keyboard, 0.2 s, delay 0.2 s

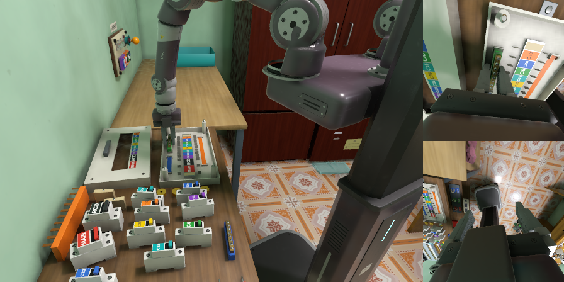R 337 132 1030, 0 100 0, 89 0 46, 94. L -147 475 781, 1 100 -1, 99 -1 12, 19. Base. Camera 502, 1 52 86, 100 -2 0

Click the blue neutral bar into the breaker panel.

L> r19
